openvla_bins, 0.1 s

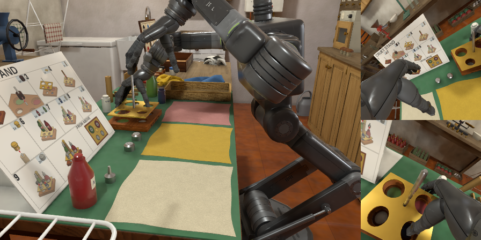R -178 -54 1078, 0 99 12, -99 -2 17, 96, tips 15 -13 123, 21 106 124, 4 106 126, -13 106 122, -28 103 103. L -70 -137 771, 0 93 36, 100 -1 2, 96, tips 15 12 123, 21 -106 124, 4 -106 125, -13 -107 122, -28 -104 102. Base. Camera 385, 0 -93 -36

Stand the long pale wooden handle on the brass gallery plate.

128 126 128 128 128 128 255 128 128 128 128 128 128 128 128 128 128 128 128 128 128 128 128 128 128 128 128 128 255 128 128 128 128 128 128 128 128 128 128 128 128 128 128 128 128 128 128
